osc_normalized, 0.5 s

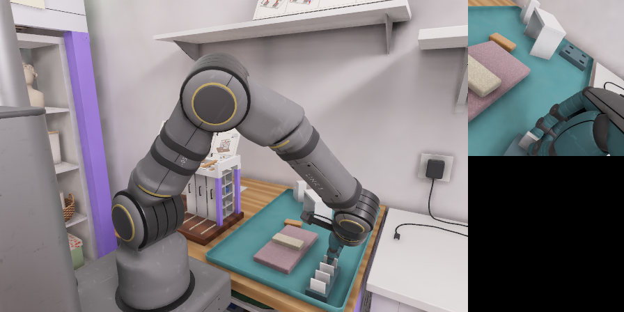R 350 -256 40, 0 25 -97, 100 0 0, 0, tips 13 33 105, 20 46 105, 6 46 106. Base. Camera -244 -393 438, 80 54 -26, 56 -83 -2

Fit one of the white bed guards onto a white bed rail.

[-0.002, -0.001, 0.058, 0.000, 0.000, 0.000, 1.00, 0.011, -0.002, -0.001, 0.000, 0.000, 0.000, 0.000, 0.000, 0.000, 0.000, 0.000, 0.000]
